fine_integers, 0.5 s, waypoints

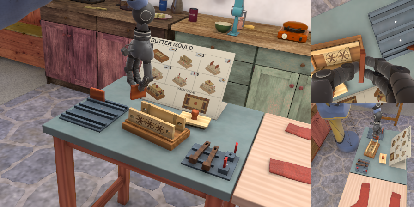R 616 -621 168, 2 2 -100, 54 84 3, 6, tips 0 -15 176, 15 13 178, -15 13 178. Base. Camera -415 -999 652, 85 26 -45, 32 -95 7
61635,-62054,16757,8783,30065,434,601,0,-1548,17628,1517,1308,17785,-1517,1297,17807,0,0,0

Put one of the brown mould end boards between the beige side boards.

59660,-65362,15531,4500,31050,338,0,0,-58,16987,1517,152,17301,-1517,-10,17298,-2,-9,0
